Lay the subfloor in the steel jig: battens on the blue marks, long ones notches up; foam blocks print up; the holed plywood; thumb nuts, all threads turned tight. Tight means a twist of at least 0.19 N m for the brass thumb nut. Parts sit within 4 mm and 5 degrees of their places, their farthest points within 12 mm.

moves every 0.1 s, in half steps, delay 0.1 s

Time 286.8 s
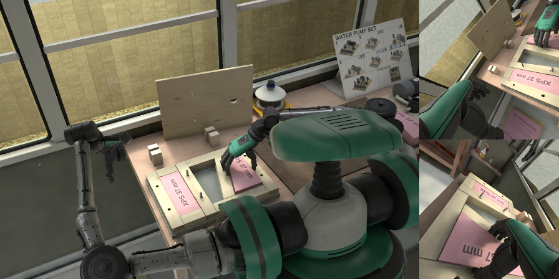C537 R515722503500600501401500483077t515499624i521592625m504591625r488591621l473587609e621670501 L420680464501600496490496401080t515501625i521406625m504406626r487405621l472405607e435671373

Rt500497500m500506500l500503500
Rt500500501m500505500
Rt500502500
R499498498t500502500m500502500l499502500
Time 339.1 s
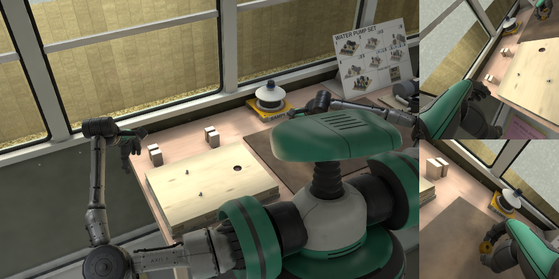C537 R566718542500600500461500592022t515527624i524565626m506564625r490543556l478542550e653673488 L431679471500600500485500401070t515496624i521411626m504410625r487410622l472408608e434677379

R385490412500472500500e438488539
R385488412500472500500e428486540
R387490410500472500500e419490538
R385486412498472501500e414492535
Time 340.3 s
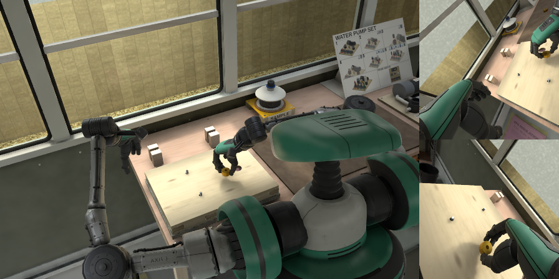C537 R497712489501600499416502555022t515527624i524565626m506564625r490543556l478542550e596667500 L431679471500600500485500401070t515496624i521411626m504410625r487410622l472408608e434678379

R422492439501482502500e423498479
R446494457501486502500
R474496481
R492498494
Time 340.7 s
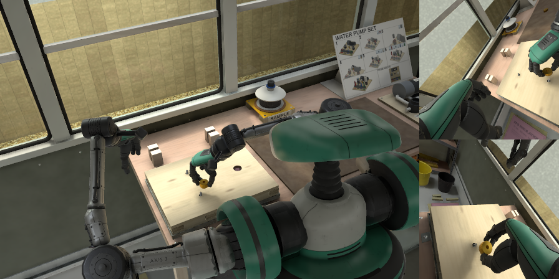C537 R482711477502600500410502544022t515527624i524565626m506564625r490543556l478542550e583666496 L431679471500600500485500401070t515496624i521411626m504410625r487410622l472408608e434677379

hold
hold
hold
R498504494
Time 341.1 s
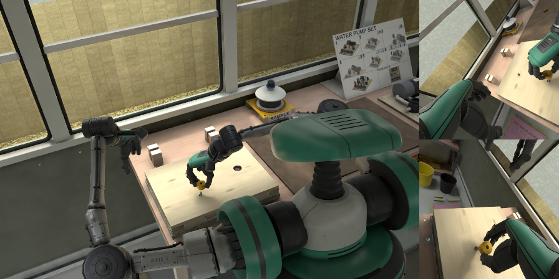C537 R482711477501600499410501544022t515527624i524565626m506564625r490543556l478542550e583666496 L431679471500600500485500401070t515496624i521411626m504410625r487410622l472408608e434677379

R495510489
R495516489
R498518494
R499516498
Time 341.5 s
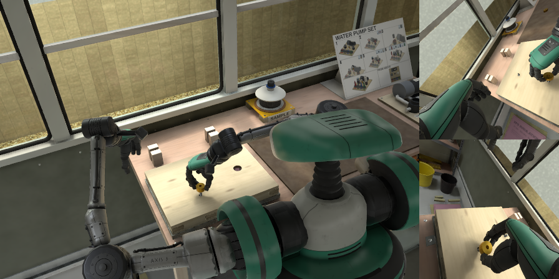C537 R481713476501600499410501544022t515527624i524565626m506564625r490543556l478542550e582668496 L431679471500600500485500401070t515496624i521411626m504410625r487410622l472408608e434677379

R500512500
R500506500
hold
hold
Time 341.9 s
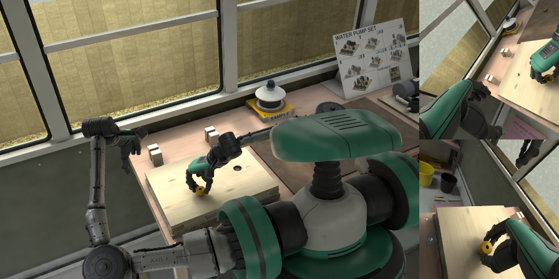C537 R481716475501600499410501544022t515527624i524565626m506564625r490543556l478542550e582669496 L431679471500600500485500401070t515496624i521411626m504410625r487410622l472408608e434677379

hold
R500506500
R500510500t501512497i499492498m500495498
R500510500t500504499i500497499m500498499
Rt500499500i500501500m500501500
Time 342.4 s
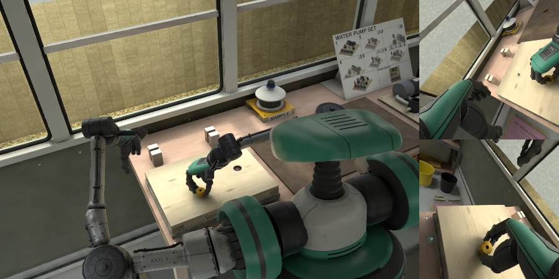C537 R481717475501600499410501544023t515527624i524565626m506564625r490543556l478542550e582669496 L431679471500600500485500401070t515496624i521411626m504410625r487410622l472408608e434677379

Rt500499500i500502500m500502500
Rt500499500i500502500m500502500
Rt500498500i500503500m500503500
Rt500495500i500506500m500506500r500499501l500499501
Rt500492500i500509500m500510500r500499502l501497503
Rr500498506l500499504
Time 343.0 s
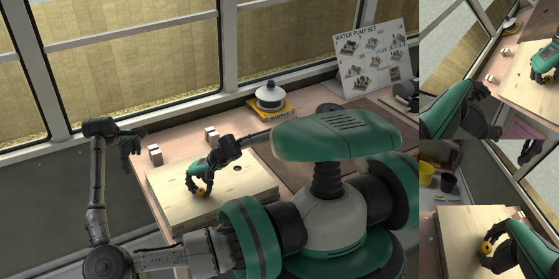C537 R481717476501600499410501544033t515522625i524571626m506569625r490542556l478541551e582669496 L431679471500600500485500401070t515496624i521411626m504410625r487410622l472408608e434677379

Rt500496500r500499504l501498504
Rr500497504l501499505
Rr500498503l501499504
R498500501r500499503l500500503
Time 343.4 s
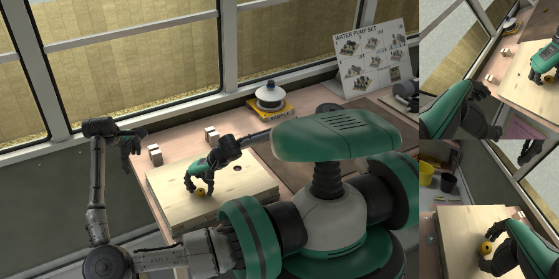C537 R481717476501600499410501544044t514517625i524577626m506576625r490540562l479539557e582669496 L431679471500600500485500401070t515496624i521411626m504410625r487410622l472408608e434677379

R491502505r500500502l500500502
R479504508501500502500r500500502
R470504498r500501502
R465502487
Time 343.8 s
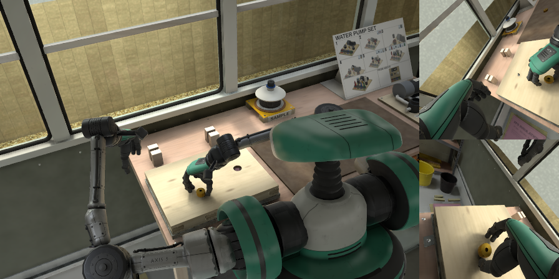C537 R478718477501600500410501544047t514515625i524577626m506576625r490539565l478539559e580670495 L431679471500600500485500401070t515496624i521411626m504410625r487410622l472408608e434677379

R462500492t502505500
R461500509t502509500e473496485
R472500531t500512499
R490500545t496512499
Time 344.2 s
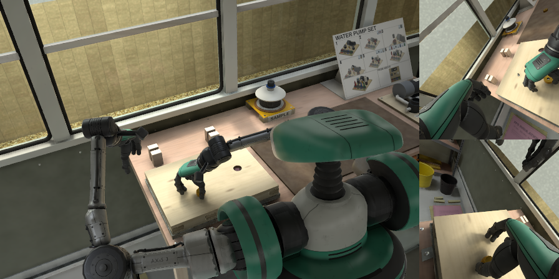C537 R471718475501600499410501544049t520512625i524577626m506576625r490540566l479539559e574670492 L431678470500600500485500401070t515496624i521411626m504410625r487410622l472408608e434677379

R513500544t493509499
R531500535t490503499
R543500511t492497500
R541500490t495494500
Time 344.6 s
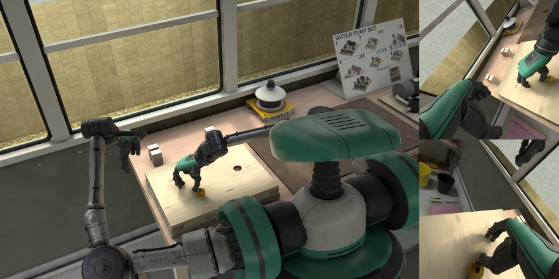C537 R475718483500600499410501544035t513526623i524577626m506576625r490540566l479539559e579670494 L431679471501600500485500401070t515496624i521411626m504410625r487410622l472408608e434677379

R527500471t498492501
R510500462t500492501
R489500462t502493501
R472500469t506496501e466492485
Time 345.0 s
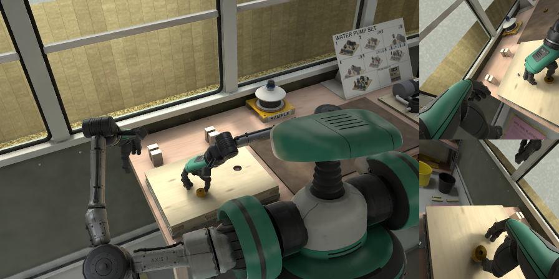C537 R478718478500600500410500544045t508517624i524577626m506576625r490540566l479539559e580670495 L431679471500600500485500401070t515496624i521411626m504410625r487410622l472408608e434677379

R461500488t508501501
R459500508t508507501
R470498532t504510500
R488498543t499513499
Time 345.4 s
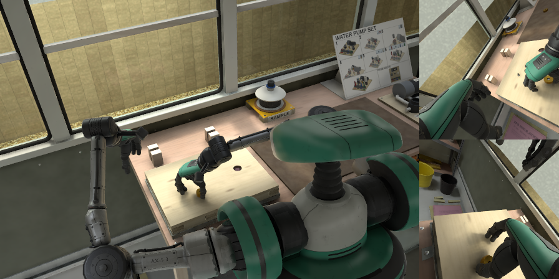C537 R471718475501600499410501544053t520509625i524577626m506576625r490540566l479539559e574670492 L431678470500600500485500401070t515496624i521411626m504410625r487410622l472408608e434678379

R511498545t495511499
R530500539
R542502517t489497500
R541502492t491492501
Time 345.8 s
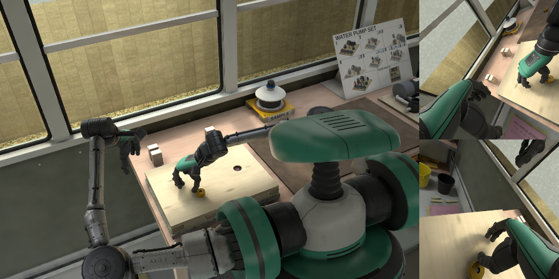C537 R475718483500600499410501544033t516528623i524577626m506576625r490540566l479539559e579671494 L431679471501600500485500401070t515496624i521411626m504410625r487410622l472408608e434678379

R528502469t495490501
R509500460t498491501e499490498
R489500462t501492501
R471500471t505495501
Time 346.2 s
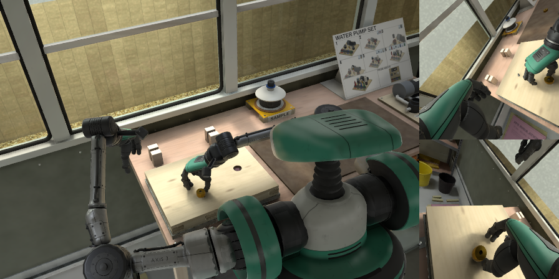C537 R478718478500600500410500544045t508516624i524577626m506576625r490540566l479539559e580669495 L431678471500600500485500401070t515496624i521411626m504410625r487410622l472408608e434677379

R461500488t507500501
R459498510t508505500
R470498532t505510500
R486500544t500513500
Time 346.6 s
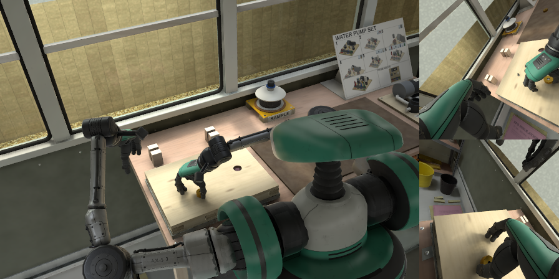C537 R471718476501600499410501544053t522509625i524577626m506576625r490540566l479539559e574670492 L431679470500600500485500401070t515496624i521411626m504410625r487410622l472408608e434677379

R511500545t494513499
R530500539t492508499
R543502519t489499500
R542502494t491493501
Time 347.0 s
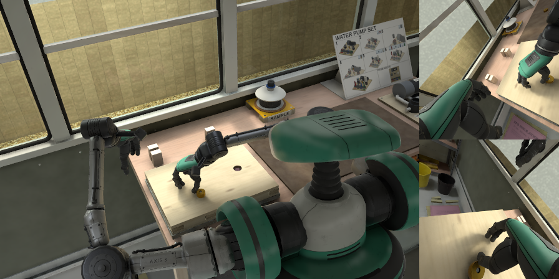C537 R474718483500600499410501544033t517528623i524577626m506576625r490540566l479539559e579671494 L431679471501600500485500401070t515496624i521411626m504410625r487410622l472408608e434677379

R529502471t493490501e517492508
R512500461t497490501
R502498470t501492501
R498498486500500500500t505494501
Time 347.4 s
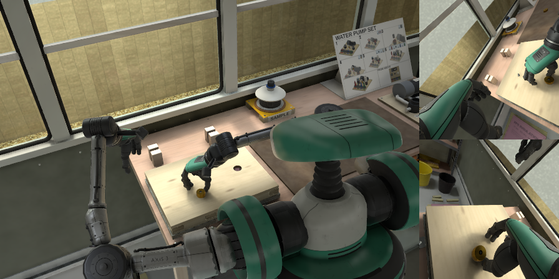C537 R479718478500600500410500544043t507518623i524577626m506576625r490540566l479539559e581670495 L431679471500600500485500401070t515496624i521411626m504410625r487410622l472408608e434678379

Rt506497501
R500498500t505499500
Rt505501500
R492498494t504503500
